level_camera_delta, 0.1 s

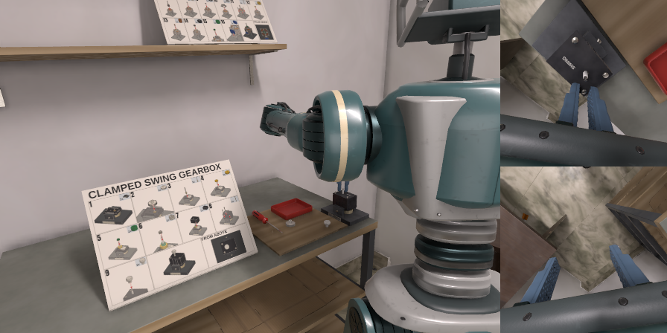R 619 352 913, 0 100 -1, -100 0 3, 70. L 320 433 1041, 0 100 1, -91 -1 41, 13. Base. Camera 530, -2 30 95, 100 6 0

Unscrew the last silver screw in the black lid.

R500500500 L500501499500555501499 B500500500
